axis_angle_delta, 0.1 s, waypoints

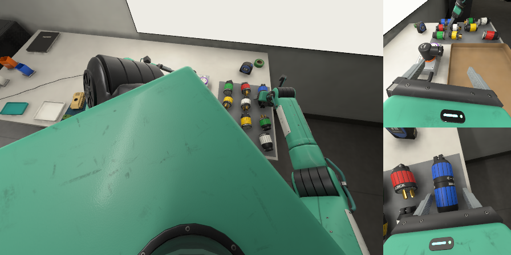R 682 251 21, 36 39 -85, 74 -67 0, 78. L 263 542 123, 77 -45 -46, -59 -77 -23, 110. Camera 84 54 694, 21 35 -91, 85 -52 0

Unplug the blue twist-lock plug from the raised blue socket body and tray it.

right position: 0.0 -0.1 0.0; rotation: 0.97 0.07 -0.23 0.7; gripper: 3.8
left position: 0.0 0.0 0.0; rotation: 0.59 -0.81 -0.03 0.1
